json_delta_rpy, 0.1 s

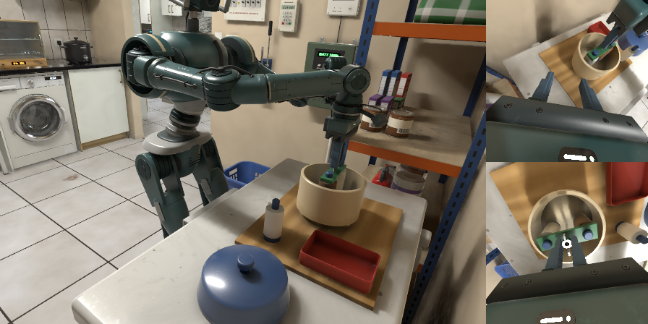R 604 -79 1023, 0 0 -100, -1 -100 0, 17. L 563 125 1082, 50 -51 -70, -71 -71 0, 50. Base. Camera 788 -804 1325, -50 76 -41, 82 57 6

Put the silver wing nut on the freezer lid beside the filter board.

{"right": {"position": {"x": -1.0, "y": -0.5, "z": 9.5}, "rotation": {"roll": 0.0, "pitch": 0.0, "yaw": 0.2}, "grip": 0.00}}
